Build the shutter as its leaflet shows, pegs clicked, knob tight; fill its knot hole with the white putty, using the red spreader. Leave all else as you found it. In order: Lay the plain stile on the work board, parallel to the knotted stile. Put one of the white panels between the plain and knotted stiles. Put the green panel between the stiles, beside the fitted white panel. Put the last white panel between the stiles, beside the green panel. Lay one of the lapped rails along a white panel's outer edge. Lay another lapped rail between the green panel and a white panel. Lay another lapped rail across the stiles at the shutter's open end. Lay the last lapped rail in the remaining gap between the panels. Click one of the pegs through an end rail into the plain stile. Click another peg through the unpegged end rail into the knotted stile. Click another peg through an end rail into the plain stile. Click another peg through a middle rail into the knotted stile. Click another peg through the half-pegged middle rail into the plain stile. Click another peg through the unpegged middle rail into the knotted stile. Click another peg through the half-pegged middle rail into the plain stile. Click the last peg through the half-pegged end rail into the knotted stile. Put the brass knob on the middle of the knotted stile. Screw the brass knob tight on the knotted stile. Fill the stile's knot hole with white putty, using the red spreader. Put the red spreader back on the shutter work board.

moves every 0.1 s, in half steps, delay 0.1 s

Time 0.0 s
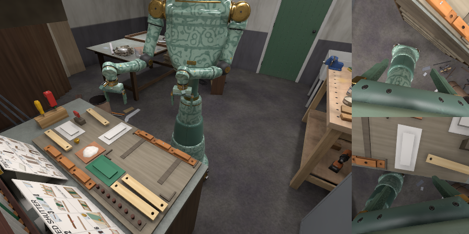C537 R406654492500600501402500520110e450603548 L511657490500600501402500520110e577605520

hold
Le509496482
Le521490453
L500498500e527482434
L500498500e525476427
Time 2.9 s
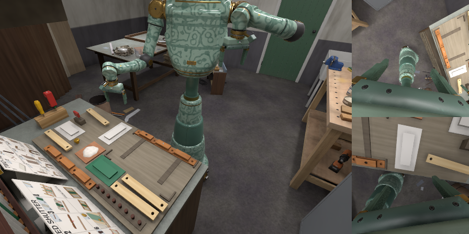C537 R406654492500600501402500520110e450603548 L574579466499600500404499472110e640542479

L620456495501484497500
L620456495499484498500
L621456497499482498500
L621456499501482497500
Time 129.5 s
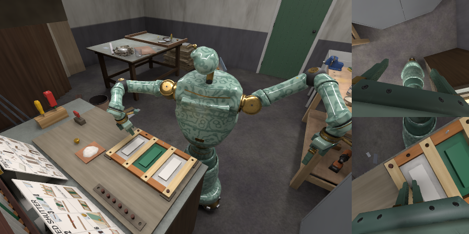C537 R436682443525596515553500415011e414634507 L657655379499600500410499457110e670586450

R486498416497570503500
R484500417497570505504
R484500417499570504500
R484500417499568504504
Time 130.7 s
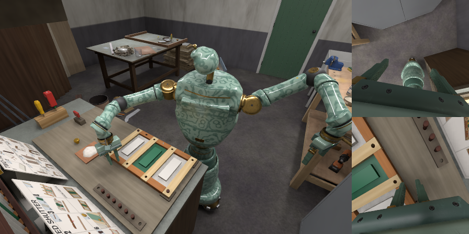C537 R424683392513598483418501443027e417645473 L657655379499600500410499457110e670586450

R479502423501570504500
R480504418503568503500
R478506413503558501500
R478510413501546502500
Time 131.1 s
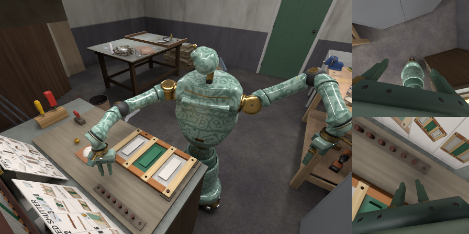C537 R419684374503598483401501489027e423643457 L657655379499600500410499457110e670586450

R484516438499528503500
R491516465
R495508485
hold
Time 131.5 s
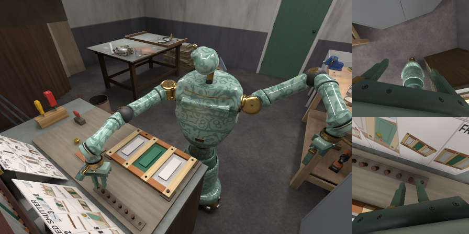C537 R416688363500599483400501506027e432642442 L657655379499600500410499457110e670586450

hold
hold
R498508501500502500500
R498516501
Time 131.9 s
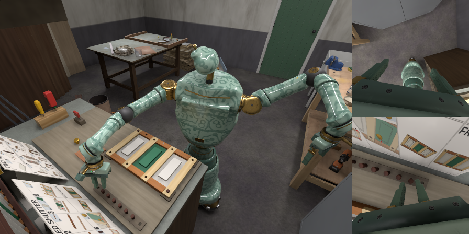C537 R416688362499598483400500507027e433642442 L657655379499600500410499457110e670586450

R500526500502500499500
R500534500
R500530500502500499500
R500520500
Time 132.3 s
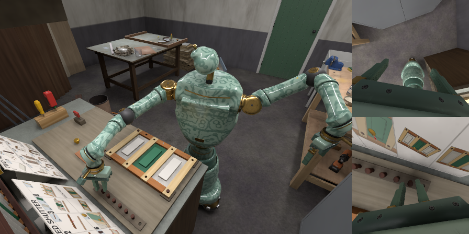C537 R416694362499599484400501507027e434644441 L657655379499600500410499457110e670586450

hold
R501500502
R501498502500500500479
hold
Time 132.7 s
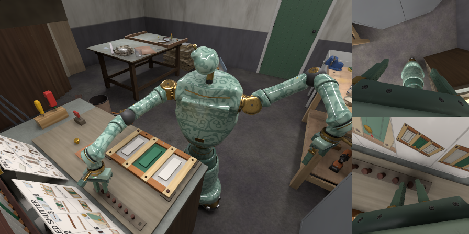C537 R416696362500599484400501507025e435645441 L657655379499600500410499457110e670586450

hold
hold
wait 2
R500486500
R499472504
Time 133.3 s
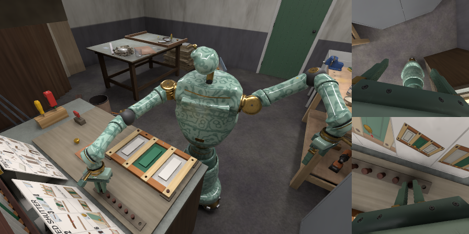C537 R416696362500599485400501507015e435645441 L657655379499600500410499457110e670586450

R496460527
R493454551
R489462575
R486474593
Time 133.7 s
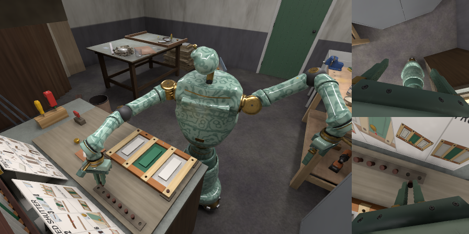C537 R415687369499599484400500507015e429643447 L657655379499600500410499457110e670586450

R485486597499500498500
R485492597
R486494601
R486496601
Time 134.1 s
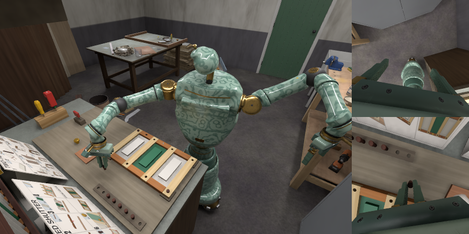C537 R412683393499598483400500507015e416643474 L657655379499600500410499457110e670586450

R485498602500500500500
R484502600
R486508593
R488514581
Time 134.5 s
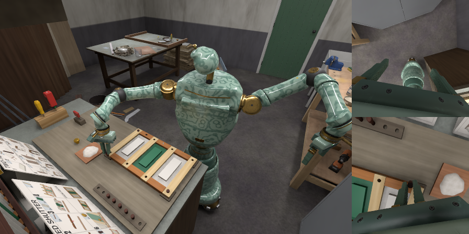C537 R408684414498598482400500507015e413638496 L657655379499600500410499457110e670586450

R493518555
R495520525
R499514509
R499504503
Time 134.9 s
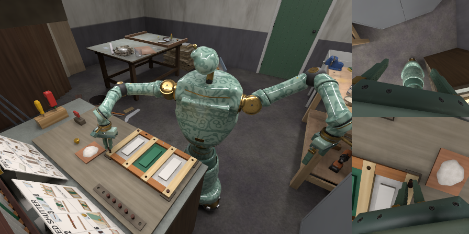C537 R407687422499598483400500507015e414635503 L657655379499600500410499457110e670586450

hold
hold
hold
R502504499
R502508499502498499500
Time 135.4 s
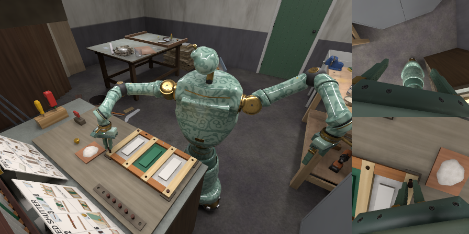C537 R407687422499598483400500507015e414635503 L657655379499600500410499457110e670586450

R500510500
R500510500
R500510500
R500510500
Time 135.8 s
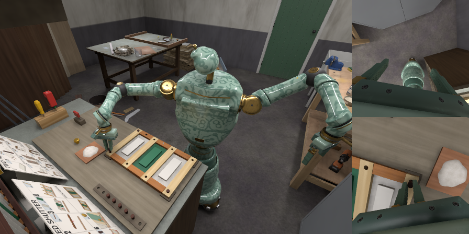C537 R407690421499599484400500506015e414636503 L657655379499600500410499457110e670586450

R500510500
R500512500
R500510500
R501508502
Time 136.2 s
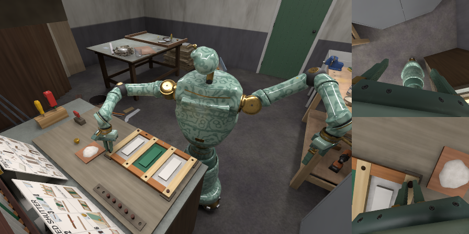C537 R407692421499599484400500506014e414637503 L657655379499600500410499457110e670586450

hold
R501504502
hold
hold
R500506500
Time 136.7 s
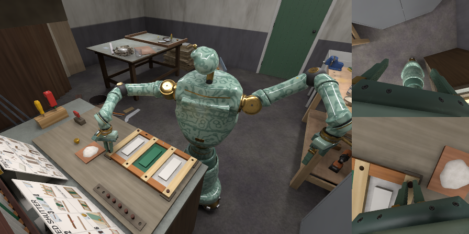C537 R407693421499599483400500506014e414637503 L657655379499600500410499457110e670586450

R500510500
R501514502
R501520502
R500522500
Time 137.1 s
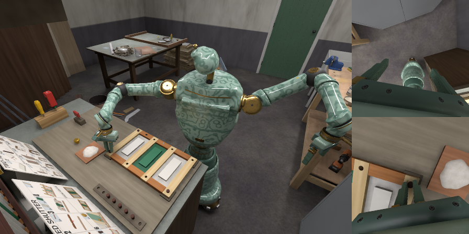C537 R407694422499599483400500506015e414637503 L658655379499600500410499457110e670586450

R500520500
R501516502
R501514502
R501508502
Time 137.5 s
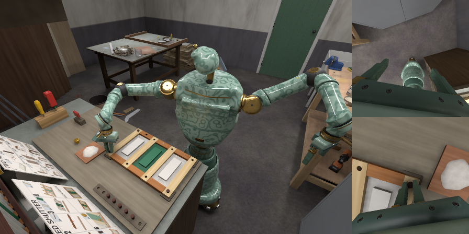C537 R407695421499598483400500506014e414637503 L658655379499600500410499457110e670586450

R503502501
R502500499
hold
hold
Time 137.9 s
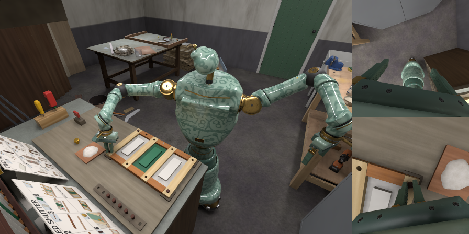C537 R407695421499599483400500506014e414637503 L657655379499600500410499457110e670586450

hold
R501500502500500500514
hold
hold
R500500500
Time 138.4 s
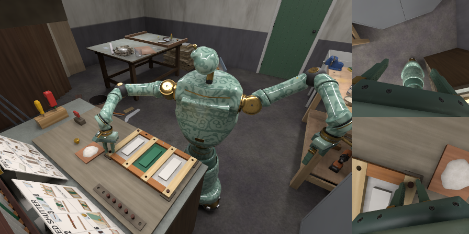C537 R407695422499599484400500506028e414637503 L657655379499600500410499457110e670586450

R500492500
R500478500
R505460488
R510446465496500499500
R518452438492500501500
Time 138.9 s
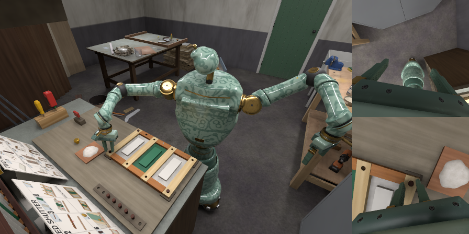C537 R408689419499599483400500506028e413637500 L657655379499600500410499457110e670586450

R524468412488500502500e499514433
R528484398485500500500
R529490396484500501500
R529496396482500502500
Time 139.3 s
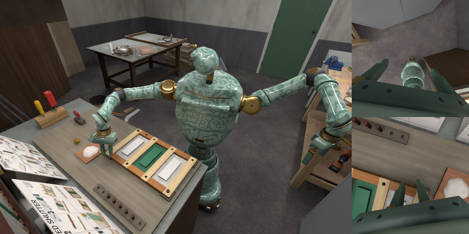C537 R412683403499597475400500506028e413640488 L657655379499600500410499457110e670586450

R529498394482500502500
R529502394482500502500
R529504394482500502500
R528506398482500502500
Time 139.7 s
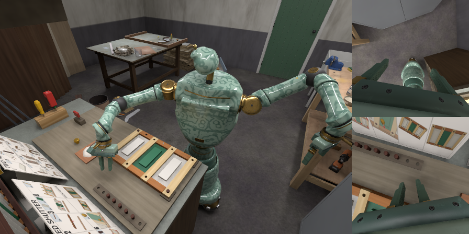C537 R419683376498593462400500506028e419646466 L657655379499600500410499457110e670586450

R528510405484500501500
R522514424488500502500
R514518451
R505516477
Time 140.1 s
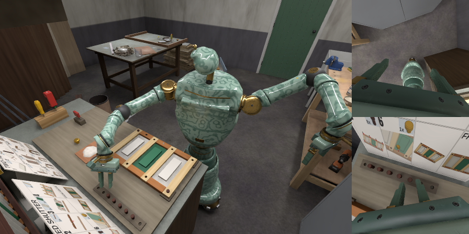C537 R424685357497589454400500506028e426649453 L657655379499600500410499457110e670586450

hold
hold
hold
hold
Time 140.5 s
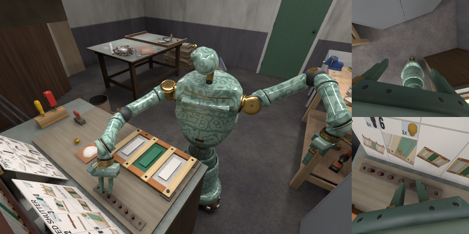C537 R425687356497588453400500506028e427650453 L657655379499600500410499457110e670586450

R500508500
R498516501
R498526501502502499500
R498534501
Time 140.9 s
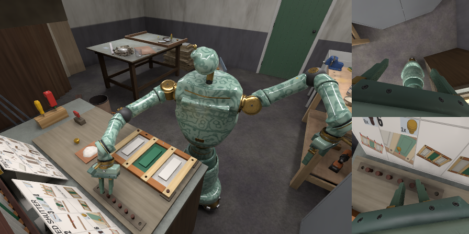C537 R424690356497589454400500507028e427651453 L657655379499600500410499457110e670586450

R498530501
R498520501
R500508500
hold
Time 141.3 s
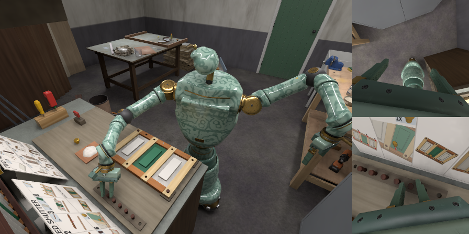C537 R424695356497589454400500507028e428653453 L657655379499600500410499457110e670586450

hold
R501498502500500500478
hold
hold
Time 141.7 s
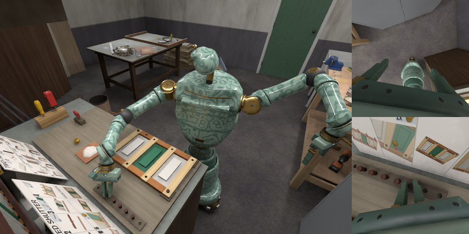C537 R424695356497589454400500507015e428653453 L657655379499600500410499457110e670586450

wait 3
R498484501
R502470506500498500500
R517458532500488500500
R533454563500474500500
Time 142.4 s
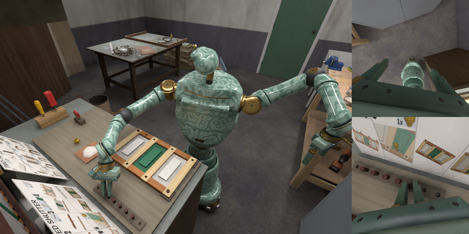C537 R424692356497589454400500507014e427652453 L657655379499600500410499457110e670586450

R542464583502454499500
R548478592501436497500
R552488595501430497500
R550494595502430499500
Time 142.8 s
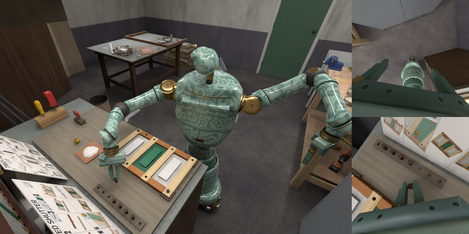C537 R433684372512589455403500475014e420650467 L657655379499600500410499457110e670586450

R550496597500430500500
R550496597499430498500
R548498598501430497500
R547498598502430499500
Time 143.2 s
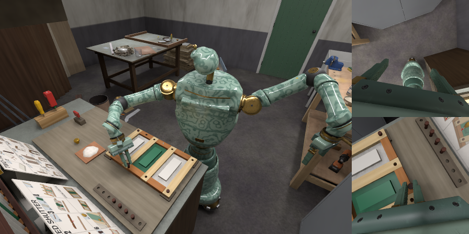C537 R444683393532588466429499430014e416648482 L657655379499600500410499457110e670586450

R547498598502430499500
R545496601502428499500
R543498600502428499500
R543500602501428497500
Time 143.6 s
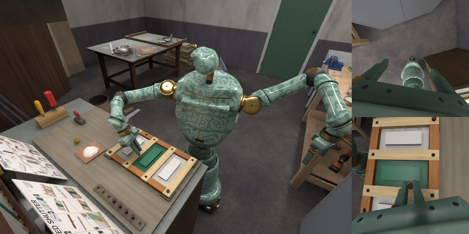C537 R454682414544589487474499404014e414645491 L657655379499600500410499457110e670586450

R543500602501430497500
R541502602502432499500
R540508598502444499500
R538514593502458499500
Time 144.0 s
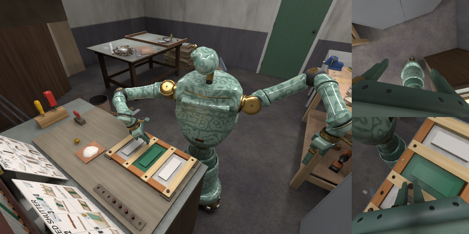C537 R465683438545589513530499405014e414641499 L657655379499600500410499457110e670586450

R527518563502476499500
R514520531
R506514511
hold
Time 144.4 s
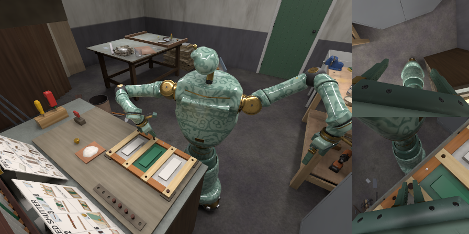C537 R470686449542588521544500410014e414640503 L657655379499600500410499457110e670586450

hold
hold
R501502502
R501506502
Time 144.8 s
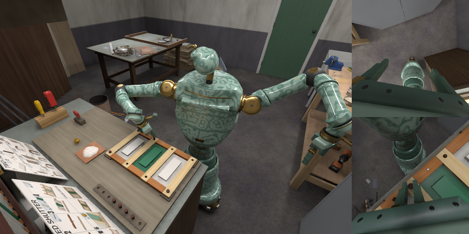C537 R470687450542588521544500410014e414640503 L657655379499600500410499457110e670586450

R501508502499500498500
R501510502
R501510502
R500510500
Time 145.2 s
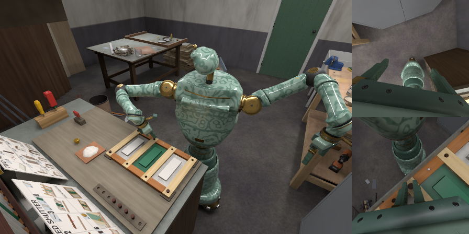C537 R470689450543588520544499410014e414640504 L657655379499600500410499457110e670586450

R500510500
R501510502
R501510502
R500510500
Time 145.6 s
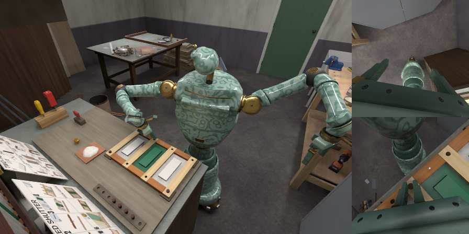C537 R470691450543588520544499410014e414640504 L657655379499600500410499457110e670586450

R500506500
hold
hold
R501506502
R501510502
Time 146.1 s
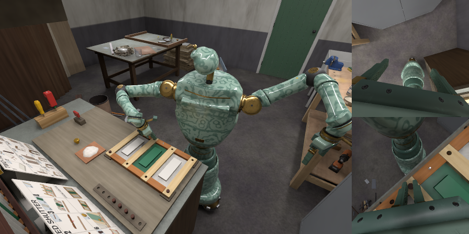C537 R470692450543588520544499410014e414641504 L657655379499600500410499457110e670586450

R501514502
R501518502
R501520502
R501516502
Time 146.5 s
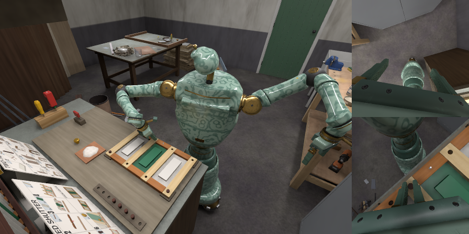C537 R470694450543588520544499410015e414641504 L658655379499600500410499457110e670586450

R501514502
hold
R500506500
R500500500
R500498500
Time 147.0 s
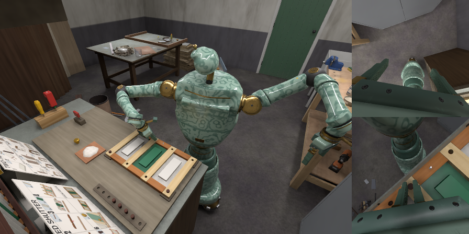C537 R470694450543588521544499410014e414642504 L657655379499600500410499457110e670587450

hold
hold
R500498500500500500514
hold
hold
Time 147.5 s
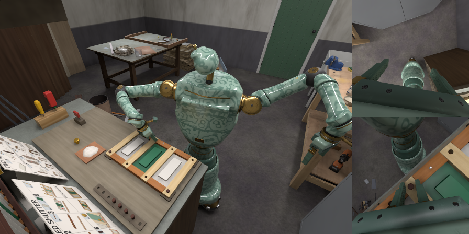C537 R470694450543588521544499410028e414642504 L657655379499600500410499457110e670586450

hold
R498492501
R498478501
R496460487500504500500
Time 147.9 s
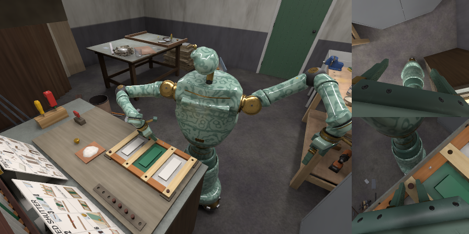C537 R470693450543588521544499410028e414641504 L657655379499600500410499457110e670586450

R487446460501512502500
R479450429499530503500
R471468404499550503500
R468486395499564503500
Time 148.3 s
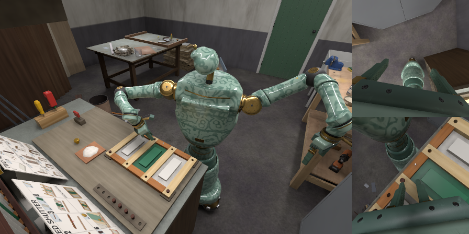C537 R466683439545589513528499404028e414642499 L657655379499600500410499457110e670586450

R467494393499570504500
R466498393499570504500
R464500394499570504500
R464500396500570506500
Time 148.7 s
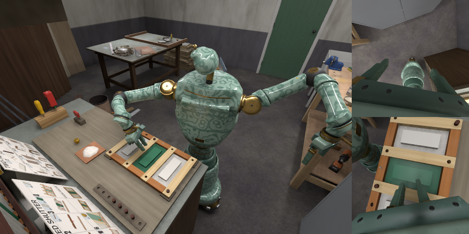C537 R458681415543590490477500403028e414645490 L657655379499600500410499457110e670586450

R462502397502570506500
R462502397501572504500
R460502397501572504500
R460502397502570506500
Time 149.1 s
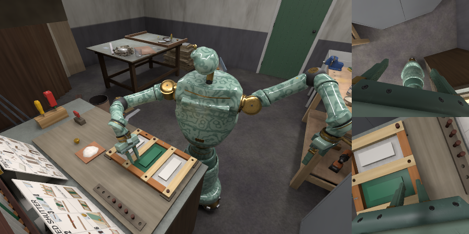C537 R450682393530592473431501428028e416648478 L657655379499600500410499457110e670586450

R459502400502570506500
R459502400503572503500
R460504402503572501500
R460508403503564503500
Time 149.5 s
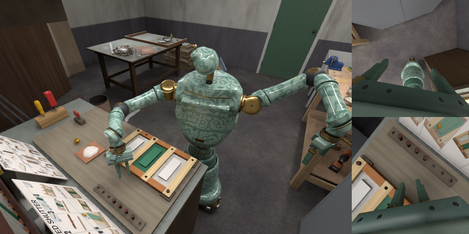C537 R441682371511593465404501473028e421648461 L657655379499600500410499457110e670586450

R462512403501550504500
R470516419501534502500
R480518452499518503500
R488516476
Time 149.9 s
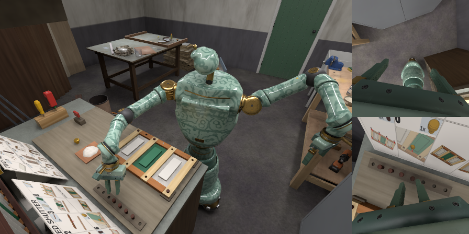C537 R434685352499594466400501505028e432645444 L657655379499600500410499457110e670586450

hold
hold
hold
R500508500500500500500
